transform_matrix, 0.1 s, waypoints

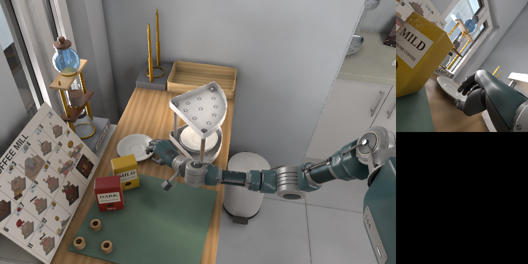R 693 -428 41, 53 -46 -71, 53 -48 70, 16, tips 15 31 124, 21 62 125, 4 62 125, -13 63 121, -27 65 109. Base. Camera 527 436 993, 0 -73 -69, -100 -5 5
matrix: 0.664 0.532 0.525 0.693 0.748 -0.477 -0.462 -0.428 0.005 0.700 -0.714 0.041; gripper: 0.016; thumb: 0.015 0.031 0.124; index: 0.021 0.062 0.125; middle: 0.004 0.062 0.125; ring: -0.013 0.063 0.121; little: -0.027 0.065 0.109
base: 0.000 0.000 0.000

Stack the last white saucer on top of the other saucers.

matrix: 0.660 0.532 0.530 0.694 0.751 -0.475 -0.459 -0.429 0.008 0.701 -0.713 0.032; gripper: 0.017
base: -0.001 0.000 0.001
